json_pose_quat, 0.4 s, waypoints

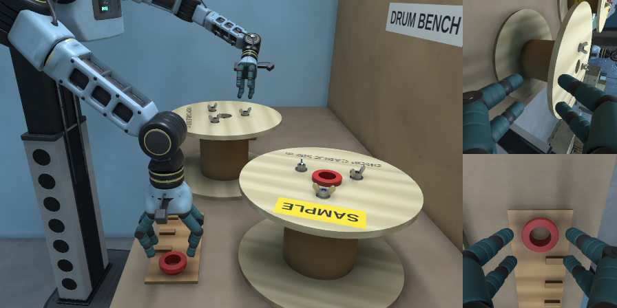R 405 -525 865, 0 0 -100, -99 -12 0, 57, tips 19 -37 131, 19 36 131, -19 37 131, -19 -36 131. L 498 147 1005, -5 -83 -56, -3 -56 83, 38, tips 19 27 131, 19 -27 131, -19 -27 131, -19 27 131. Base. Camera 571 -1084 1299, -9 91 -40, 100 10 0
{"right": {"position": [0.405, -0.525, 0.865], "rotation": [0.000, 0.749, -0.662, -0.001], "gripper": 0.057, "thumb": [0.019, -0.037, 0.131], "index": [0.019, 0.036, 0.131], "middle": [-0.019, 0.037, 0.131], "ring": [-0.019, -0.036, 0.131]}, "left": {"position": [0.498, 0.147, 1.005], "rotation": [0.468, 0.883, -0.027, -0.016], "gripper": 0.038, "thumb": [0.019, 0.027, 0.131], "index": [0.019, -0.027, 0.131], "middle": [-0.019, -0.027, 0.131], "ring": [-0.019, 0.027, 0.131]}, "base": [0.000, 0.000, 0.000]}

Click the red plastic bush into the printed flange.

{"right": {"position": [0.405, -0.524, 0.836], "thumb": [0.019, -0.036, 0.131], "middle": [-0.019, 0.036, 0.131], "ring": [-0.019, -0.037, 0.131]}, "left": {"thumb": [0.019, 0.026, 0.131], "ring": [-0.019, 0.026, 0.131]}}
